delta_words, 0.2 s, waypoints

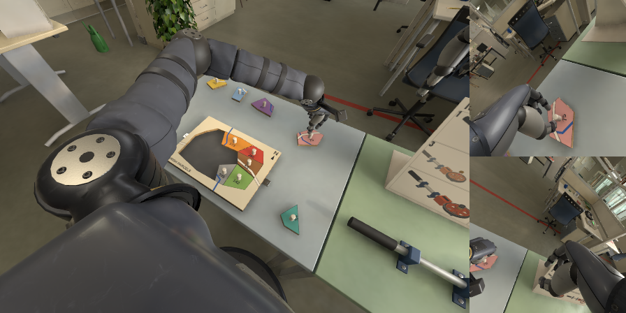R 389 225 332, 0 100 0, 71 0 70, 12, tips 15 28 124, 16 66 126, 6 43 74, -10 40 66, -21 39 60. L 290 498 472, 0 100 0, -82 0 -57, 12, tips 15 -27 125, 15 -66 126, 7 -43 74, -10 -40 66, -21 -39 59. Base. Head 45 55. Camera 556, 0 82 57, 100 0 0

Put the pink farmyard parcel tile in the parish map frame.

R right 0 open 1t500500501i500500500m500500500r500500500l500500500 L down 9 away 1 close 1t500498500i500503500m500500499r500500500l500500500
